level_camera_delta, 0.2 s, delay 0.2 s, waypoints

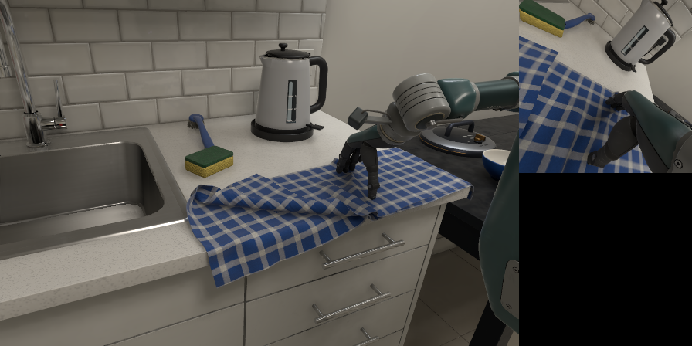R 213 340 668, -2 100 2, -32 -2 95, 96, tips 15 -9 123, 21 106 124, 4 107 125, -12 107 122, -28 105 102. Camera 354, 2 44 90, 100 -3 0

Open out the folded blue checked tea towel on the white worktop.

R500504500499500500500t500502501i500500501m500497500r500500500l500500501
